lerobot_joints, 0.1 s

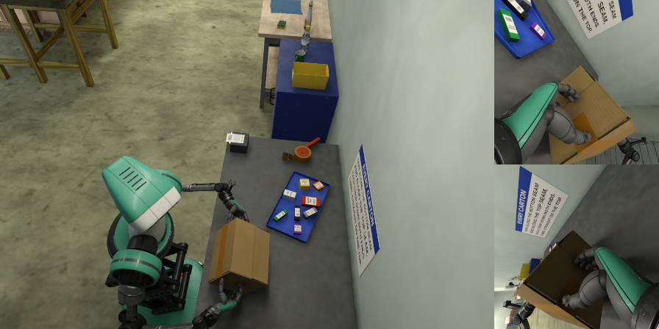R joints -3 25 17 127 88 -69 63, 427 -160 970, -1 100 -1, 88 0 -47, 73, tips 15 3 124, 21 90 125, 4 91 125, -12 91 122, -28 93 108. L joints -6 31 12 130 86 -58 67, 426 135 971, 2 -100 0, -88 -2 47, 74, tips 15 -1 124, 24 -90 125, 6 -90 125, -10 -40 66, -22 -39 60. Torso joints 221. Base. Camera 500 -738 2457, -3 65 -76, 100 8 3
{"right_j1.pos": -3.4, "right_j2.pos": 25.3, "right_j3.pos": 17.2, "right_j4.pos": 126.7, "right_j5.pos": 87.6, "right_j6.pos": -68.7, "right_j7.pos": 62.8, "right_grip.pos": 76, "right_thumb_x.pos": 15.0, "right_thumb_y.pos": 3.2, "right_thumb_z.pos": 124.4, "right_index_x.pos": 21.4, "right_index_y.pos": 90.2, "right_index_z.pos": 125.5, "right_middle_x.pos": 3.7, "right_middle_y.pos": 91.5, "right_middle_z.pos": 125.0, "right_ring_x.pos": -12.3, "right_ring_y.pos": 91.5, "right_ring_z.pos": 122.0, "right_little_x.pos": -28.0, "right_little_y.pos": 92.8, "right_little_z.pos": 108.0, "left_j1.pos": -6.4, "left_j2.pos": 30.9, "left_j3.pos": 12.0, "left_j4.pos": 130.2, "left_j5.pos": 86.2, "left_j6.pos": -58.2, "left_j7.pos": 66.8, "left_grip.pos": 77, "left_thumb_x.pos": 15.0, "left_thumb_y.pos": -1.2, "left_thumb_z.pos": 124.2, "left_index_x.pos": 23.8, "left_index_y.pos": -90.2, "left_index_z.pos": 125.4, "left_middle_x.pos": 6.2, "left_middle_y.pos": -89.9, "left_middle_z.pos": 124.9, "left_ring_x.pos": -10.0, "left_ring_y.pos": -40.2, "left_ring_z.pos": 66.5, "left_little_x.pos": -21.7, "left_little_y.pos": -39.0, "left_little_z.pos": 60.1, "t1.pos": 221.1, "forward.pos": 0.0, "left.pos": 0.0, "turn_left.pos": 0.0}

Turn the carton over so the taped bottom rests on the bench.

{"right_j1.pos": -6.1, "right_j2.pos": 20.2, "right_j3.pos": 17.0, "right_j4.pos": 125.2, "right_j5.pos": 90.3, "right_j6.pos": -65.4, "right_j7.pos": 47.6, "right_grip.pos": 74, "right_thumb_x.pos": 14.8, "right_thumb_y.pos": 3.4, "right_thumb_z.pos": 124.7, "right_index_x.pos": 20.4, "right_index_y.pos": 90.2, "right_index_z.pos": 125.5, "right_middle_x.pos": 3.7, "right_middle_y.pos": 87.3, "right_middle_z.pos": 126.1, "right_ring_x.pos": -12.3, "right_ring_y.pos": 91.5, "right_ring_z.pos": 122.0, "right_little_x.pos": -28.0, "right_little_y.pos": 93.3, "right_little_z.pos": 108.1, "left_j1.pos": -9.8, "left_j2.pos": 26.0, "left_j3.pos": 11.2, "left_j4.pos": 129.2, "left_j5.pos": 87.7, "left_j6.pos": -53.5, "left_j7.pos": 51.3, "left_grip.pos": 75, "left_thumb_x.pos": 16.0, "left_thumb_y.pos": -5.2, "left_thumb_z.pos": 125.2, "left_index_x.pos": 23.8, "left_index_y.pos": -90.3, "left_index_z.pos": 125.4, "left_middle_x.pos": 6.5, "left_middle_y.pos": -91.6, "left_middle_z.pos": 126.2, "left_ring_x.pos": -10.2, "left_ring_y.pos": -40.6, "left_ring_z.pos": 66.1, "left_little_x.pos": -21.3, "left_little_y.pos": -39.8, "left_little_z.pos": 59.6, "t1.pos": 221.1, "forward.pos": 0.0, "left.pos": -0.1, "turn_left.pos": 0.0}
